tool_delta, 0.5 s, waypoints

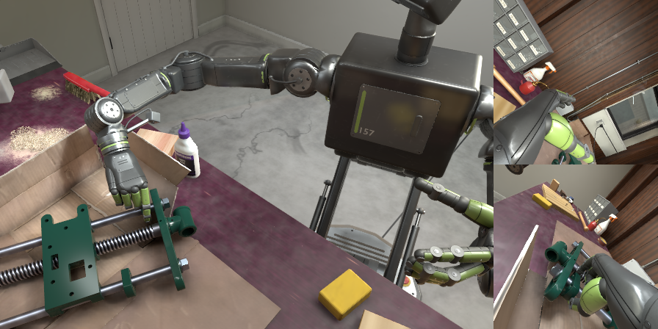R -233 705 620, 8 98 -19, 47 -20 -86, 25, tips 10 23 123, 14 80 125, 6 45 63, -10 42 56, -22 41 51. L 223 409 342, -95 -16 27, 28 -8 96, 96, tips 15 12 123, 21 -106 124, 4 -106 125, -13 -107 122, -28 -104 102. Camera 760, 0 68 74, 100 0 0

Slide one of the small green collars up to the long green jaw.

R513500499500504500483t506509499i503479497m500500501r500500500l501499501 L500501500500500500500
